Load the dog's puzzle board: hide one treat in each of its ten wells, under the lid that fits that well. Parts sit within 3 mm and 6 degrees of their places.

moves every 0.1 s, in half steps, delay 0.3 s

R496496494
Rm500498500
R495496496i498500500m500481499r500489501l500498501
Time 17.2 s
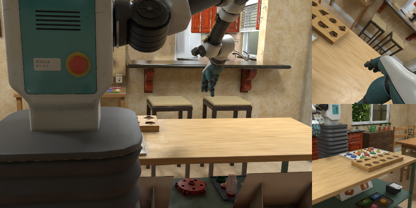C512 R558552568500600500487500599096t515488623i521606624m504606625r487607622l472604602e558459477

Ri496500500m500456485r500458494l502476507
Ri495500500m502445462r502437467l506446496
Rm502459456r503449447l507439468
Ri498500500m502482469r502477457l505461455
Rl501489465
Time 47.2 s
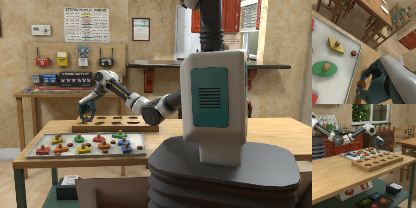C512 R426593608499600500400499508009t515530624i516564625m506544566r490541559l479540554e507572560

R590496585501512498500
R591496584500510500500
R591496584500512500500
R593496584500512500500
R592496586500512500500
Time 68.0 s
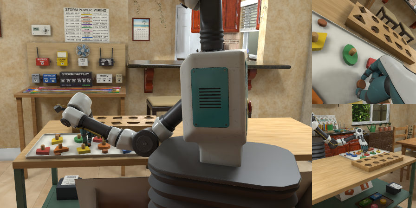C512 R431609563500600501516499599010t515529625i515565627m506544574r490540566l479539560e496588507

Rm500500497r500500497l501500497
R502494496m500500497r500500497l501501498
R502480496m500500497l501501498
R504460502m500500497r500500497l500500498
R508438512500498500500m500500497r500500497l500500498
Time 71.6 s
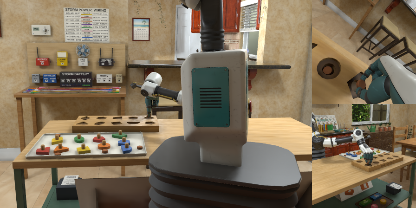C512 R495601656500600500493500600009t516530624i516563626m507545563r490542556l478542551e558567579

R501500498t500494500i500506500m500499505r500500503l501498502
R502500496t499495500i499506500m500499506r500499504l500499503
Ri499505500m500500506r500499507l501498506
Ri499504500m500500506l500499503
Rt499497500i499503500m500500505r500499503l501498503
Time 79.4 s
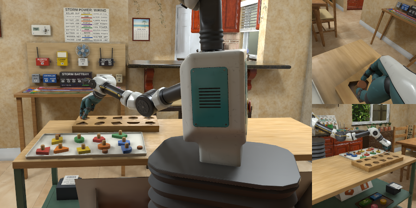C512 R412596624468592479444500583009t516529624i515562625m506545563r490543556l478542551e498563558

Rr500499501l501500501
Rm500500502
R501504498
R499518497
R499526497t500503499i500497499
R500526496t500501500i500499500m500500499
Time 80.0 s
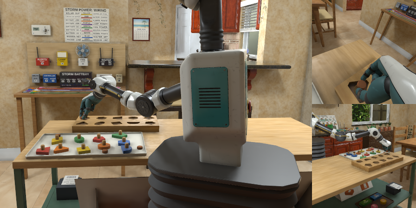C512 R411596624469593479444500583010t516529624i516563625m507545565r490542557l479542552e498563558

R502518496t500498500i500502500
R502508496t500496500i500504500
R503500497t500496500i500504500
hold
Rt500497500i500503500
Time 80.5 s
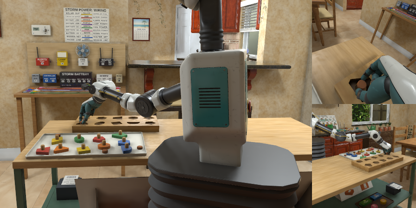C512 R411602624469593479444500583013t516527624i516565625m507545564r490542557l479542552e497563557

Rt500496500i500503500
Ri500504500
R502496496t500496501
R502486496t500496501
R502470494i499504501
R506450492501496498500t499501500i499500500m500499510r500498509l500497507
R514438486503488499500t499508499i500493499m500499508r500498507l500498506
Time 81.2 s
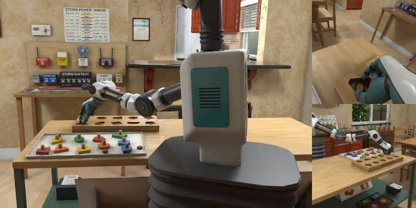C512 R411602624469593479444500583018t516524624i516569625m507545564r490542557l479542552e497563557

R528452475503476497500t499501500i499500500m500499508r500499507l500498506
R541476463504464495500t500499500i500501500m500500502r500500502l500500502
R556494450505450493500m500500502r500500502
R563496442507440494500i500501500
R570496436507434494500
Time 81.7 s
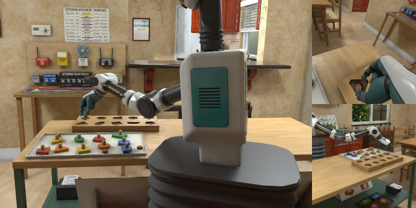C512 R416592620474594477433500574016t515525624i515569625m507543573r490540565l478539559e502567559

R572494432509432495500
R572496431509432495500
R572496431508432497500
R572496432507432499500
R572496432509432499500
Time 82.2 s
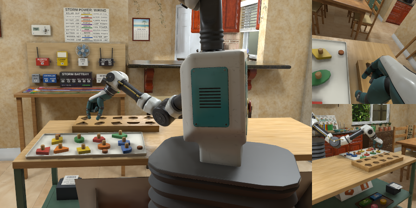C512 R432592605491596475405499531018t515524624i515570625m507543574r490540566l478539559e519575565

R572496431509432499500
R572496431510434502500
R574496431507434503500
R574496431507434503500
R574496431507432503500
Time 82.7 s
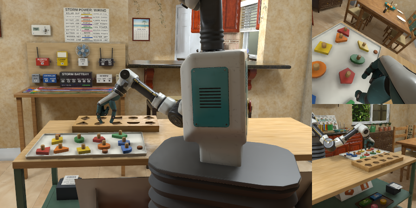C512 R450592590504598483403500476018t515524624i515570625m507543574r490540566l478539559e535576571

R572496431508432506500
R574496431506434507500
R574496431505436509500
R576496432503434508500
R574498433503436508500
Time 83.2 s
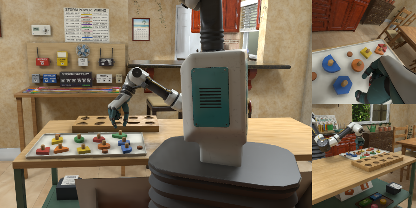C512 R467592574507600494430500428018t515524624i515570625m507543574r490540566l478539559e550572576

R566508441501442507500
R556520450501452507500
R539528464500464504500
R526528474498476504500
R512518486499488502500
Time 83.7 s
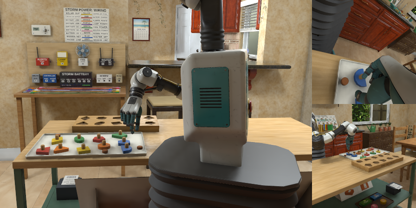C512 R484594559501600500473500404018t515524624i515570625m507543574r490540566l478539559e563564580

hold
hold
hold
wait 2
R498498499
hold
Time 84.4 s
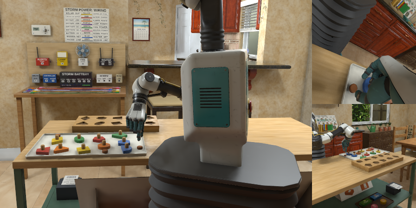C512 R487599556500600500484500401018t515524624i515570625m507543574r490540566l478539559e565564580

hold
R499496497
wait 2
R501520498
R501542498
R501552498
R501542498
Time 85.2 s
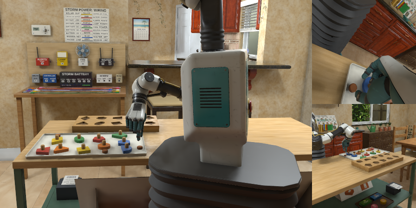C512 R487599556500600500484500401018t515524624i515570625m507543574r490540566l478539559e565566579

R501526498
R501512498t500504500i500496500
R499504497
R499502497i500496500
Rt500503500i500496500
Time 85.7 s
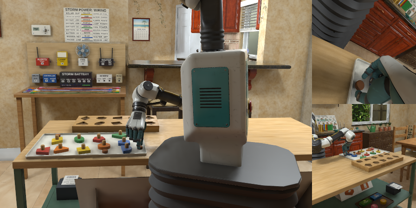C512 R487609556500600500484500401018t515524624i515570625m507543574r490540566l478539559e565573574

Rt500503500i500496500
Ri500495500
Ri501497499
Rt500507498i501492497m500500498r500500498l501500499
R501492498t501513497i502488496m500500497r500500497l501500497
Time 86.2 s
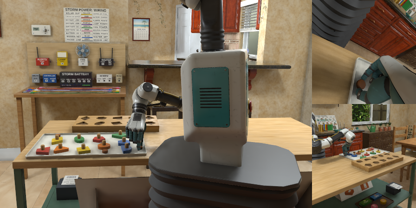C512 R487610556500600500484500401011t515528624i515565626m507543574r490540566l478539559e565574574

R501480498t501513496i502488496m500500497
R499460502500502500500t501513496i502488496m500500497r500500497l501500497
R495440511500506500500t501513496m500500497r500500497
R488428528500516500500m500500497r500500497l500500498
R480426548500528500500m500500497r500500497l500500498
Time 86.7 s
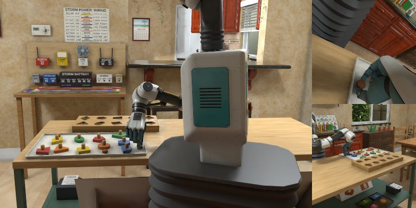C512 R487608557500600500484500401008t516530624i516563625m507544571r490540563l479539557e565571576

R472444573500542500500
R465466594500554500500m500500497r500501497l500501498
R461486607500560500500
R458494610500562500500m500500497
R457498612502564501500m500501498r499501498l500501499
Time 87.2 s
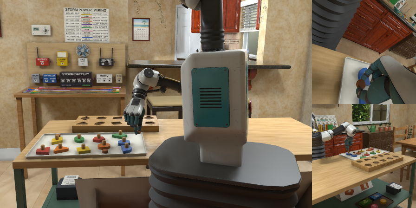C512 R483593568500600500463500407008t516530624i516563625m507544567r491540559l479539554e566554584

R458498610502564501500
R459498609502562501500
R459498609502562501500m500501499r500502499l500501499
R458498610502564501500
R457498612502564501500
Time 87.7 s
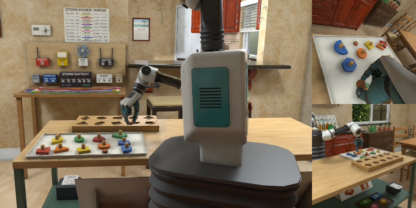C512 R473592595500600499421500438009t516530624i516563625m507545563r490541556l478541551e562557583

R458498610502562501500
R459498609503562499500
R459498609503564499500
R459498609503564499500
R461500603503560499500
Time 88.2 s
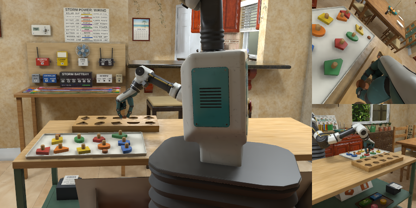C512 R463592623499600499401499486009t516530624i516563625m507545562r490543556l478542551e543565580

R465506589503552499500
R473510565504540500500
R482512542505528498500
R491508522505516498500
R495504507
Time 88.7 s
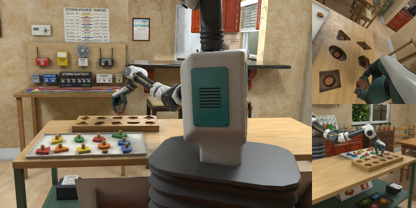C512 R454594649499600498406500534009t516530624i516563625m507545562r490543556l478542551e519557576

R499498497502502501500
hold
hold
R502496494503500499500
hold
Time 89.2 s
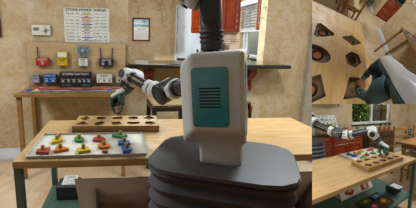C512 R452596653500600499410500544009t516530624i516563625m507545562r490543556l478542551e514554576

R502506494
R502520494
R505532493t501506499i501494499
R504530495t500499500i500499500
R504522495t500498500i500502500
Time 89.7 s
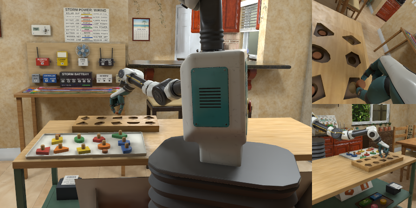C512 R452597653500600501410500544009t516530624i516563625m507545562r490543556l478542551e514555575

R502510494t500497500i500503500
R502502494500500500500
R502496494
Rt500498500i500502500m500499504r500498504l500499503
Rm500499505
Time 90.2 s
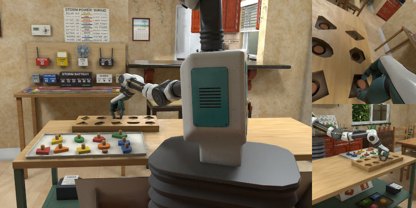C512 R452603653500600500410500544014t516527624i516566625m507545562r490543556l478542551e514556575

Rm500499505r500499504l501499503
Ri499502500r500500502l501499502
Rt499498500i499503500
R505494493
R506494492t499498501
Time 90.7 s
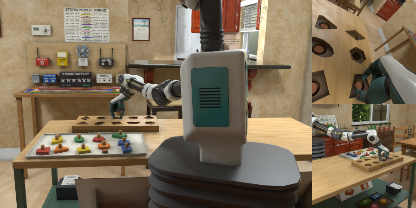C512 R452603653500600500410500544014t516526624i516567625m507544568r490541560l478540554e514556575

Rt499497501i500503501
hold
hold
R502496494t499496500
Rt499495500
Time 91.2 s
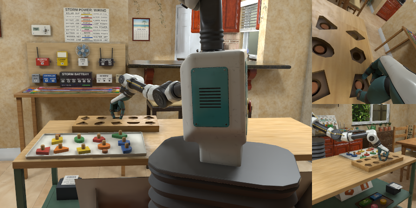C512 R452603653500600500410500544015t515527624i515569625m507544568r490541561l479540555e515557575

R502486494i500501500
R502472494t499496501m499499506r500499505l500499505
R501450487500498500500t500503500i500496499l500499504
R495434476500496500500t501511498i501490498m500500502r500500501l500500501
R483444454500492500500t500502500i500499500m500501502r500500502l500500501
R471470429500490500500
R457492402500484500500r500500502
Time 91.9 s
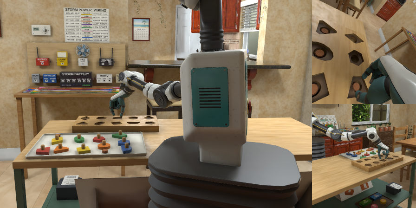C512 R452596651500600500410500543012t515527624i515566624m506543573r490540565l478539558e516557575

R446496380499480502500
R440496369499478502500
R441496367498478499500
R439496366498478499500
R439496366498478499500
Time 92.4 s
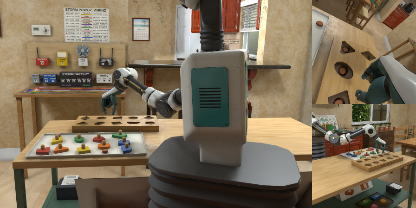C512 R441592628499600501405499530016t515526624i515568625m506544574r490540566l478539559e518570569

R441496367500478500500
R440498369500478500500
R446506382500480500500
R454518398498484499500
R467526423498488499500
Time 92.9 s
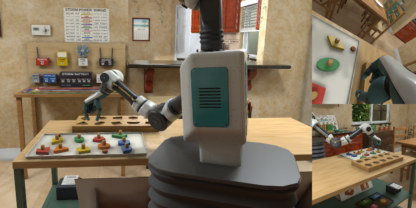C512 R426592597500600501401500513016t515526624i515568625m506544574r490540566l478539559e508579554

R479528446500492500500
R490518472
R496506488
hold
hold
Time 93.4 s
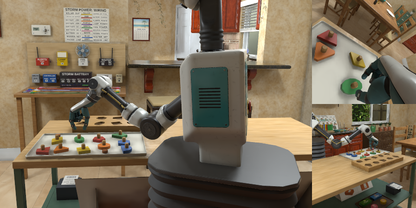C512 R418598580500600500400500503016t515526624i515568625m506544574r490540566l478539559e503583542

hold
hold
R501496498500498500500
R500498500
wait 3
R501514498
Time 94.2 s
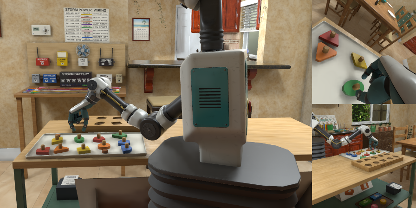C512 R417599580500600500400500502016t515526624i515568625m506544574r490540566l478539559e502583542

R501530498
R503536499
R503526499t501505500i500496500
R501514498
R501506498t500505500i500496500
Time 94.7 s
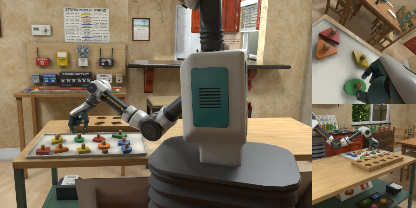C512 R417604580500600500400500502016t515526624i515568625m506544574r490540566l478539559e504584542

Rt500504500i500496500
Rt500504500i500496500
Rt500504500i500496500
Rt499504500i500495500
Rt500503499i500497499
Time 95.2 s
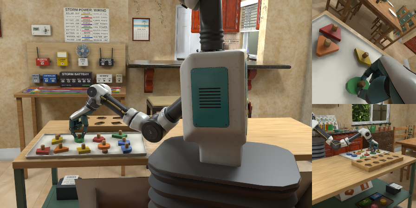C512 R417606580500600500400500502006t515532624i516562625m506544574r490540566l478539559e504585541

R502490496t501508497i502492497m500500498r500500498l501500498
R501480498t501513495i502487495m500500497r500500497
R502458501500502500500t502514495r500500497l501501497
R505438509500508500500i502487496m500500497r500500497
R510426524500516500500m500500497r500500497l501500498
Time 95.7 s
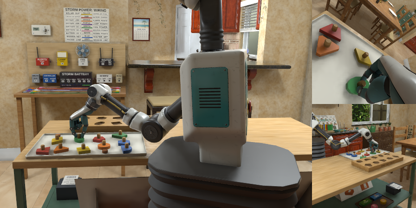C512 R417605580500600500400500502003t515534624i516560625m506544573r490540564l479539558e504585542

R516426544500526500500m500500497r500500497l500500498
R521440563500536500500m500500497r500500497l500500498
R530462580500546500500
R531482591500554500500m500500497r500501497l500501498
R533492596502556501500
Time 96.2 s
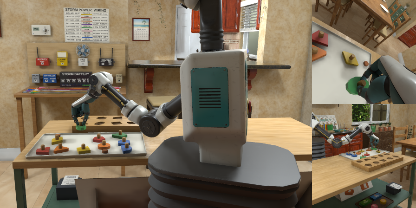C512 R420590588500600500402500519003t515535624i516560625m506544569r490540560l479540554e502579547

R533496596502556501500m500500497l500501498
R534496595502556501500m500500497r499501498
R531498587500554500500
R528502577501548498500
R522508557503536499500
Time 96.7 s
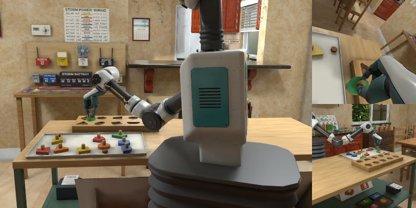C512 R428589611500600500420500560003t515535624i516560625m507544564r490541557l478541552e505575554

R516510539503524499500
R510508522502514501500
hold
hold
hold
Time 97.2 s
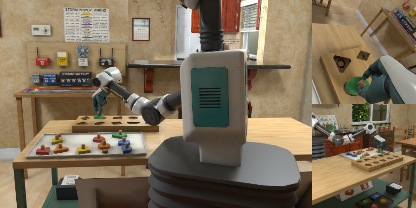C512 R432591625500600500440500580003t515535624i516560625m507544563r490542556l478541551e504572557

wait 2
R501512498500506500500
R501526498500510500500
R501532498500510500500
R503520499
R503512499
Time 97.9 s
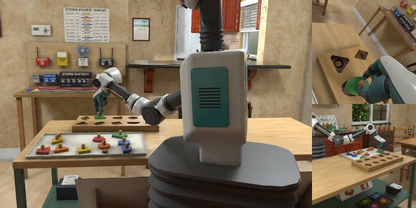C512 R432593626500600500443500582003t515535624i516560625m507544563r490542556l478541551e504573556

R503506497
R502506496
R502506496
R501510498t503512496m500501499r500501499l500501499
R501512498
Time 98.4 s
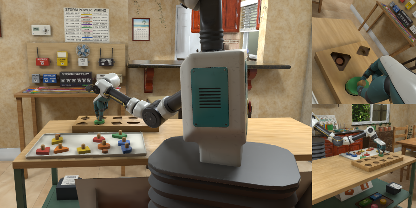C512 R433598626500600500445500584003t515535624i516560625m507544563r490542556l478541551e505574556

R500510496
R502502496
hold
hold
R502498496t501507498i501494498
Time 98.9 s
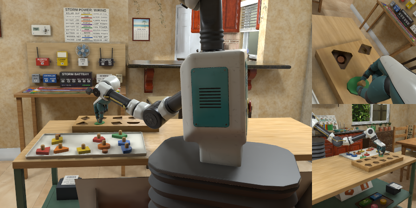C512 R433601626500600500445500584004t516534624i516560625m507545562r490543555l478542551e505575555

R502496496t500501500i500500501
Rt500498500i500502500
R501494498t500496500i500504500
R501484498t500493500i500507499m500500502r500499502l500499501
R502470496t500493500i499507499m500497504r500498506l501497503
R508456490500498500500t500496500i499504500m500498508r500499505l500499504
R516452483500492500500m500498508r500499503l501499503
R532464470500484500500m500500506r500499505l501499505
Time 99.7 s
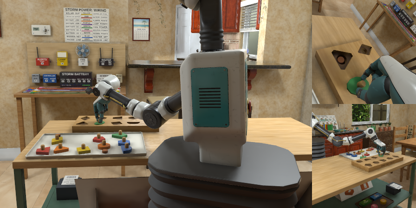C512 R432599626500600500445500584014t516527624i516567625m507544564r490541558l478541552e505574556

R547482455500476500500m500500502
R564494436500466500500m500501502r500500504l500500504
R575496425500460500500l500500502
R582496417500456500500
R581498417498454499500m500500501
